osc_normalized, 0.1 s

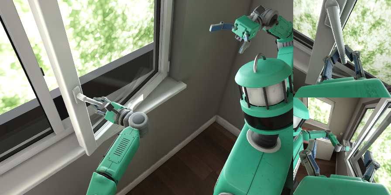R 285 -175 1579, 33 94 -7, 94 -31 15, 116. L 649 140 1323, 100 1 -1, 2 -77 63, 10. Camera 96 566 2009, 41 -58 -70, -82 -57 -1

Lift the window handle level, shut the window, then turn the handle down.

[0.000, -0.003, 0.000, 0.000, 0.000, 0.000, -1.00, -0.003, -0.038, 0.035, -0.154, -0.005, -0.011, 1.00]
